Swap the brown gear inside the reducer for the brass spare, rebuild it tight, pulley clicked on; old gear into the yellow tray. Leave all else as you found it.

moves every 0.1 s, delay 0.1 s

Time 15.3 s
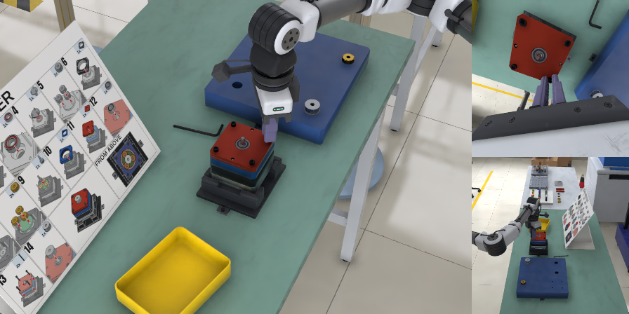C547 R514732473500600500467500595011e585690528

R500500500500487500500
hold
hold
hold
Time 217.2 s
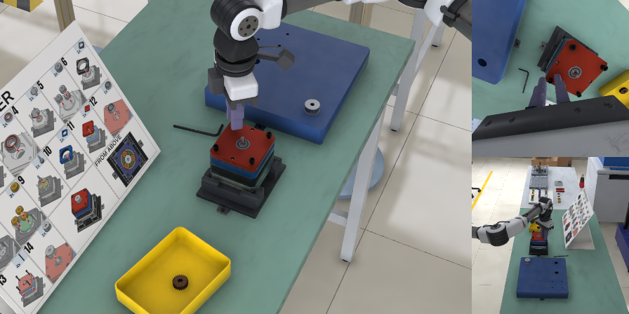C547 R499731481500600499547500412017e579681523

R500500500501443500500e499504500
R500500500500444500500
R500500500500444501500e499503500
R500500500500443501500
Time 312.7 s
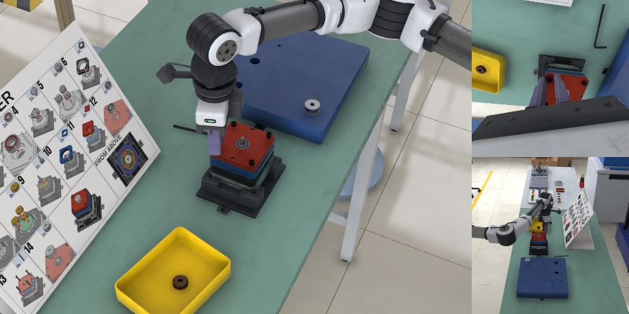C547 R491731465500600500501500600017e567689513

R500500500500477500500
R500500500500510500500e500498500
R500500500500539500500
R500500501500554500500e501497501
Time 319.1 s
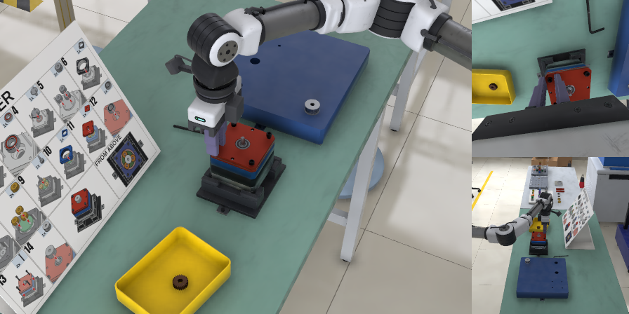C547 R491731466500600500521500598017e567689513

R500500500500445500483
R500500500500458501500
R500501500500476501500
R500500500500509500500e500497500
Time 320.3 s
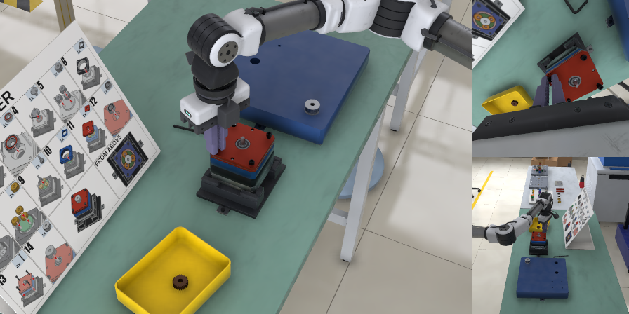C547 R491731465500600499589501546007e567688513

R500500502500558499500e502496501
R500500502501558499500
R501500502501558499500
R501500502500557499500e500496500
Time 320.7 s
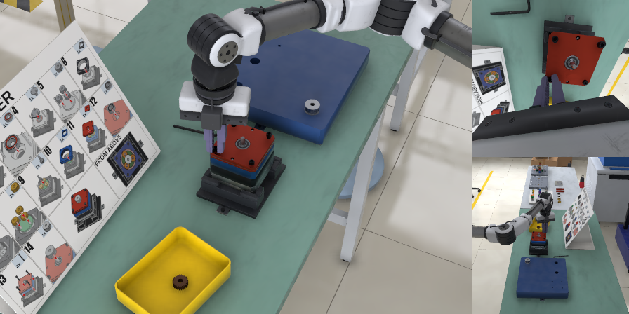C547 R491731465500600500594500467007e567688513

R501500502500557499500
R501500502500558499500e502495501
R501500502500558499500
R502500502500558498500e501495500
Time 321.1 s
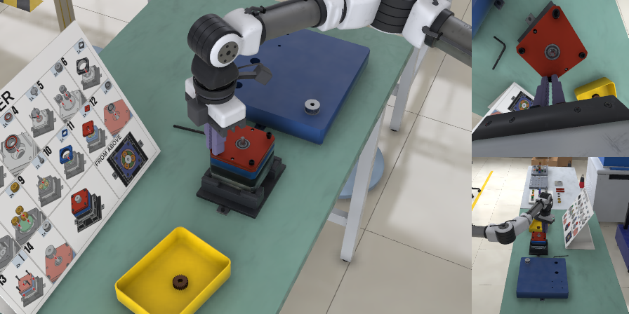C547 R491731465499600500549500413007e567686513

R502500501500558498500
R502500501500557499500
R502500501500557499500e501494500
R502500501500557499500
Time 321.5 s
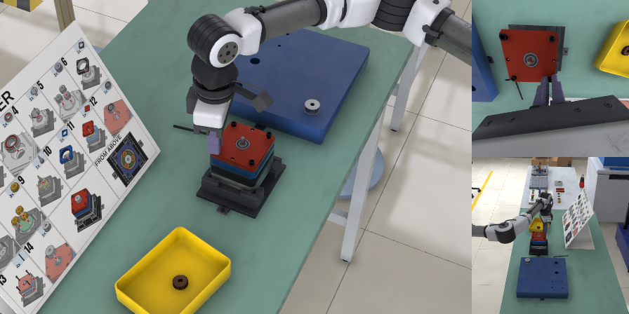C547 R490731465499600500471500404007e567685513

R502500501499558499500
R501500500499558499500e501495500
R501500500499557499500
R501500500500557499500
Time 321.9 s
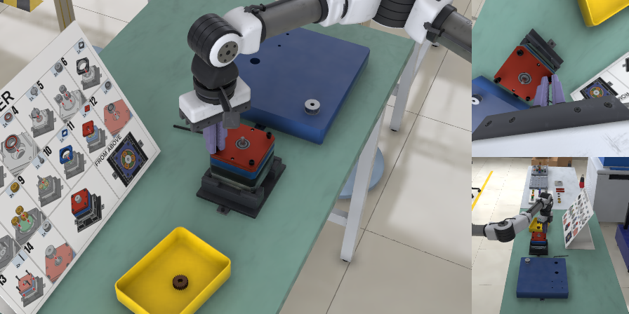C547 R491731465499600500410499457007e568683513

R501500500500557499500e500495499
R501500500500557499500
R501500500500555499510e501492499
R500500500500542499500
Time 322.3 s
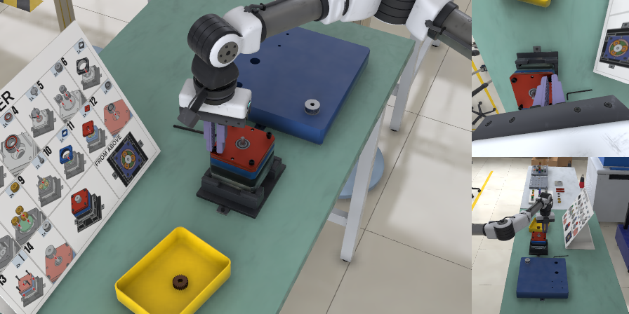C547 R491731465500600500407500536007e568681513

R500500500500527500500
R500500500500513500500
R500499500500505500500
hold
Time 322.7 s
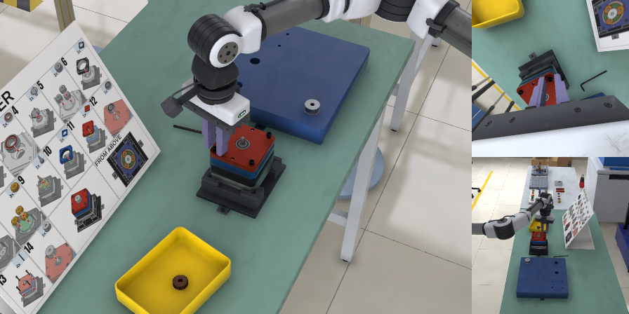C547 R491731466500600500425500566017e568679513

hold
hold
hold
R500501500500477500500
R500501500500454500500e499504500
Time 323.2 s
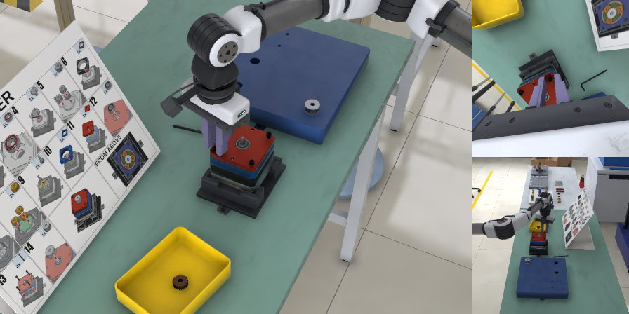C547 R491731465500600500418500557017e568680513

R500500500500444500500
R500499500500443500500e499504500
R500500500500443500500
R500501500500443501500e500504501
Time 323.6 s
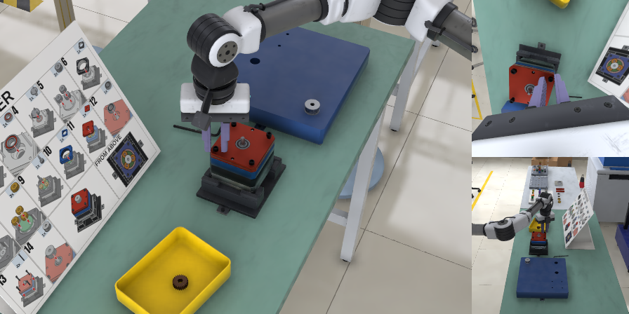C547 R491731465500600500402500480017e568682513

R500501500500443501500
R500500500500443500500
R500500500500443500500e498504499
R500500500500443500500
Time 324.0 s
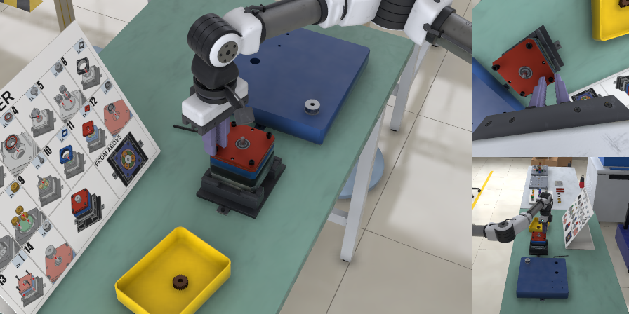C547 R491731465500600500448500415017e568684513

R500500501500443501500e499502500
R500500500500443501500
R500500500501443501500e501502501
R500500500501442500500
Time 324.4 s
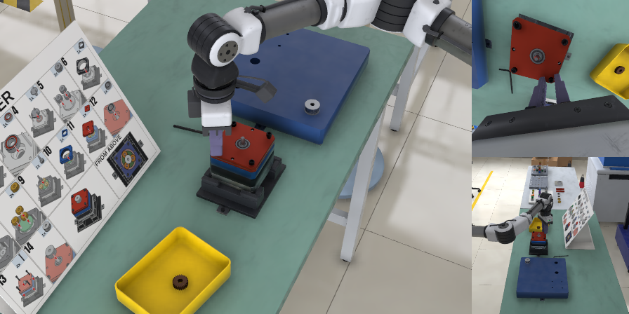C547 R491731466500600500516500401017e568686513

R500500500500442500500e500502500
R500500500500443500500
R500500500500443501500e501502501
R500500500500443501500
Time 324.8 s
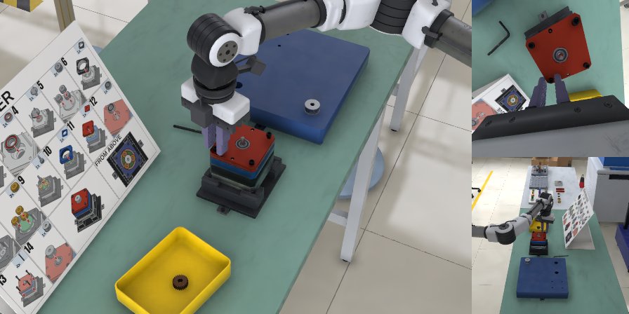C547 R491731465500600500583500445017e567687513

R500500501500443500500e500502500
R500500500501443500500
R500500499501443501500e500501500
R500500499500443501500
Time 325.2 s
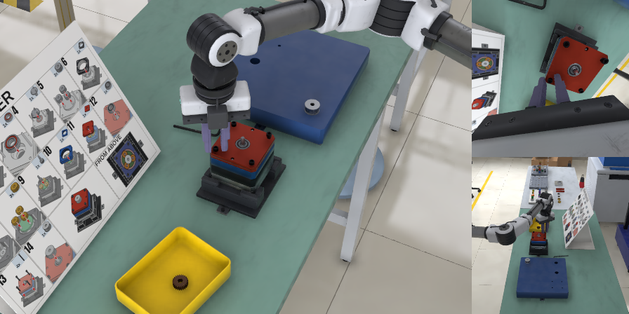C547 R491731465500600500594500533017e567688513

R500500501500443500500e500501500
R500500500500443500500
R500500500500443501500e501501501
R500500500500443501500
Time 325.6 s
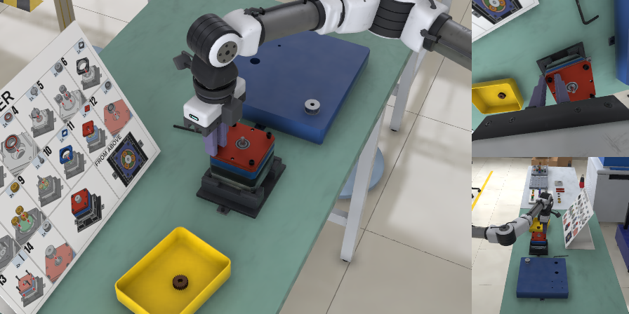C547 R491731465500600500550500587017e567689513

R500500501500443500500e500501500
R500501500500445500483
R500501500500458500500
R500500500500476500500
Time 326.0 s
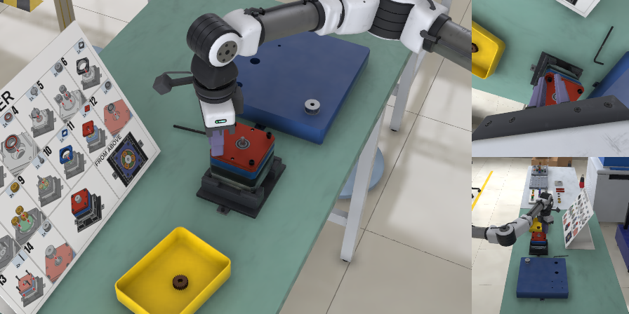C547 R491731465500600500474500596017e567690513

R500499500500509500500e502495501
R500500500500539500500
R500500501500555500500
R500500501500558500500e501498501
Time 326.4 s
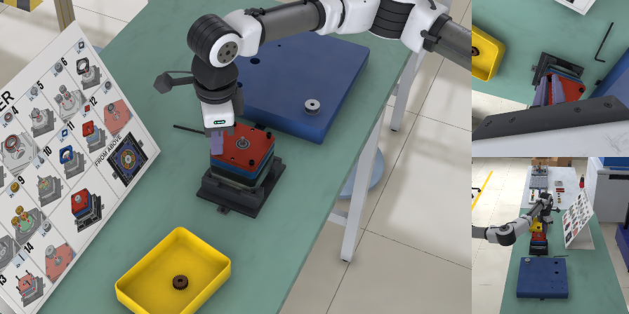C547 R491731465500600500507500600008e567690513

R500500501500558500500
R500500501500558499500
R500500501500557499500e500498500
R500500502500557499500
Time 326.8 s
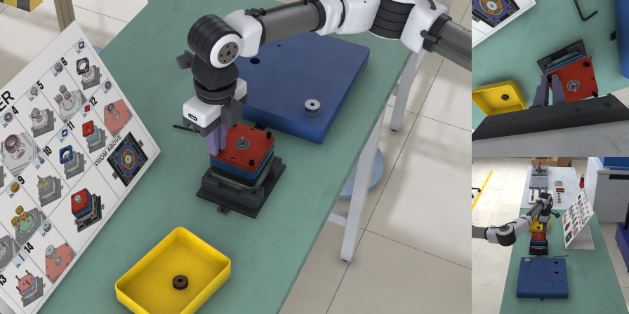C547 R491731465500600499577500563008e567689513

R500500502500558499500e500495500
R500500502500558499500
R500500502501558499500e501495500
R501500502501558499500
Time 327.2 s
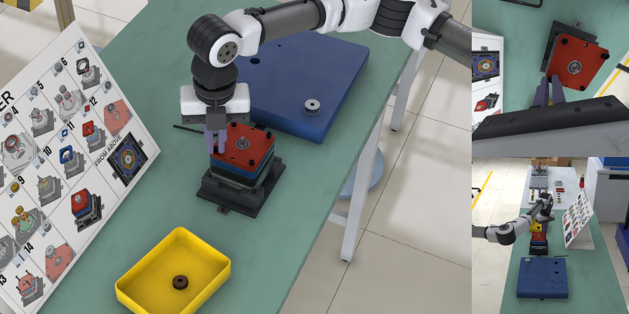C547 R491731465500600499600500497008e567688513

R501500502500558499500e500497500
R501500502500557499500
R501500502500557499500e502495501
R501500502500558499500
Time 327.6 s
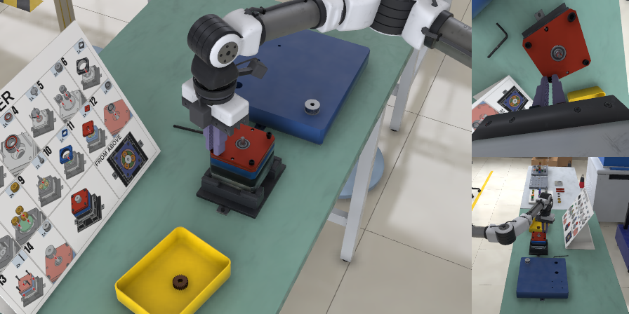C547 R491731465499600499567500425008e567687513

R501500501500558499500e501494500
R500500501500558499500
R500500501500558499500
R500500501500558499500e501495500
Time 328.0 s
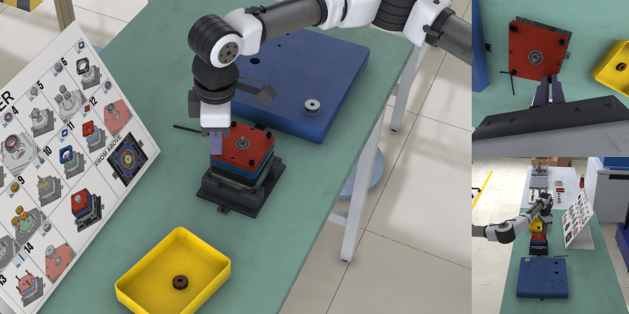C547 R491732465500600500481500402007e568685513

R500500501500558499500
R500500501500558500500
R500500501500558500500e502495501
R500500501500558500500
